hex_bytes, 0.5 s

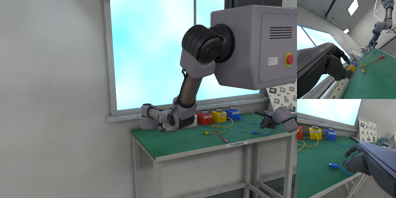R 649 517 1465, -27 87 40, 43 -26 86, 0, tips 24 57 116, 24 88 126, 5 36 72, -11 32 67, -26 32 62. L 172 440 1410, 63 62 47, -58 78 -24, 9, tips 15 -29 124, 22 -63 126, 5 -43 74, -11 -40 66, -27 -38 60. Base. Camera 555, -1 21 98, 100 4 0

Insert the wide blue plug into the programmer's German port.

7EA7EF82D8067FE776FFF800800800800800800800800800800800800800800800800800800800800800E78800800800800800800800800800800800800800800800800800800
